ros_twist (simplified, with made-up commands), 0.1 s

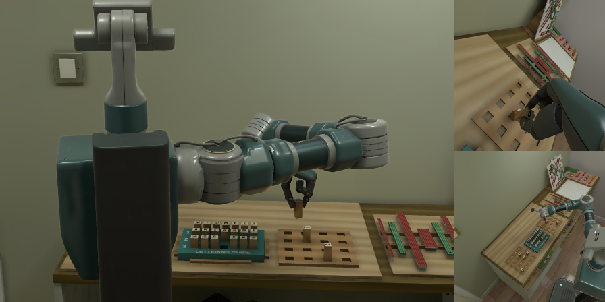R 464 -441 122, 1 -1 -100, 3 -100 1, 6, tips 15 32 124, 16 59 125, 7 45 63, -10 43 56, -22 42 51. Base. Camera -1240 45 830, 94 -17 -31, -17 -98 0

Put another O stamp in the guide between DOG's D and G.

twist: {linear: {x: -0.030, y: 0.169, z: -0.002}, angular: {x: -0.02, y: -0.01, z: -1.54}}
gripper: {position: 0.000}
thumb: {thumb_x: 0.000, thumb_y: 0.000, thumb_z: 0.000}
index: {index_x: 0.000, index_y: 0.000, index_z: 0.000}
middle: {middle_x: 0.000, middle_y: 0.000, middle_z: 0.000}
ring: {ring_x: 0.000, ring_y: 0.000, ring_z: 0.000}
little: {little_x: 0.000, little_y: 0.000, little_z: 0.000}
cmd_vel: {linear: {x: 0.000, y: 0.000}, angular: {z: 0.00}}
